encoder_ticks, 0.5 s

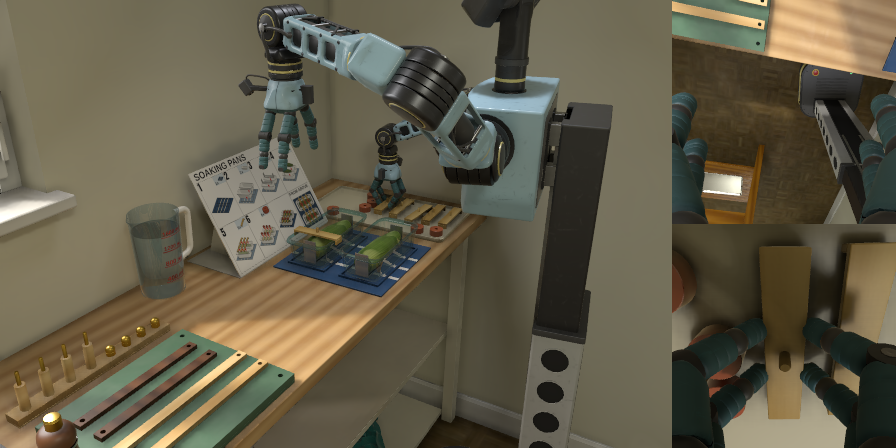R joints 56 62 -79 58 -93 66 3, 475 -519 28, 0 0 -100, -99 15 0, 21, tips 19 -18 130, 19 19 131, -19 19 131, -19 -19 131. L joints -4 125 26 104 129 -99 117, 385 339 465, 0 0 -100, 0 -100 0, 112, tips 19 66 131, 19 -66 131, -19 -66 131, -19 66 131. Torso joints 828. Base. Camera -126 1341 824, 35 -84 -41, -92 -38 -2
2688,2753,1153,2703,987,2797,2088,21,19,-18,130,19,19,131,-19,19,131,-19,-19,131,2005,3468,2347,3231,3520,921,3376,112,19,66,131,19,-66,131,-19,-66,131,-19,66,131,828,0,0,2048

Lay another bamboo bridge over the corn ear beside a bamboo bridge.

2779,2847,1186,2905,957,2933,2113,7,19,6,119,19,-17,110,-19,-17,110,-19,16,111,2004,3469,2347,3230,3520,922,3376,112,19,66,131,19,-66,131,-19,-66,131,-19,66,131,828,0,0,2048
